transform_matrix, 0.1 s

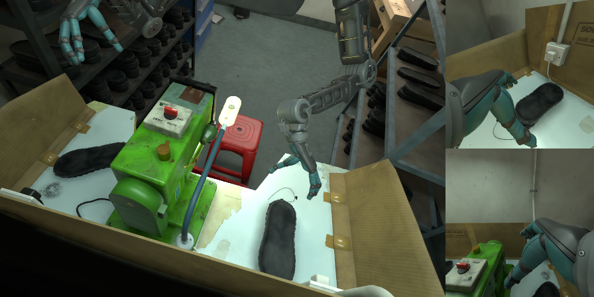R 487 -309 438, 35 53 -77, 93 -26 24, 96, tips 15 -12 123, 21 106 124, 4 106 125, -13 107 122. L 541 266 173, 46 -19 -87, -38 -93 0, 96, tips 15 21 117, 21 -114 118, 4 -117 119, -13 -119 114. Camera 942 70 796, -60 -5 -80, -24 96 12
right matrix: 0.074 0.933 0.351 0.487 0.805 -0.264 0.532 -0.309 0.589 0.243 -0.771 0.438; gripper: 0.096; thumb: 0.015 -0.012 0.123; index: 0.021 0.106 0.124; middle: 0.004 0.106 0.125; ring: -0.013 0.107 0.122
left matrix: 0.803 -0.377 0.461 0.541 -0.325 -0.926 -0.192 0.266 0.499 0.004 -0.866 0.173; gripper: 0.096; thumb: 0.015 0.021 0.117; index: 0.021 -0.114 0.118; middle: 0.004 -0.117 0.119; ring: -0.013 -0.119 0.114

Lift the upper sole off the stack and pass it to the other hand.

right matrix: 0.074 0.934 0.351 0.487 0.804 -0.264 0.532 -0.309 0.589 0.243 -0.771 0.438
left matrix: 0.823 -0.232 0.519 0.560 -0.202 -0.973 -0.115 0.278 0.531 -0.010 -0.847 0.157; thumb: 0.015 0.024 0.116; index: 0.021 -0.117 0.117; middle: 0.004 -0.118 0.119
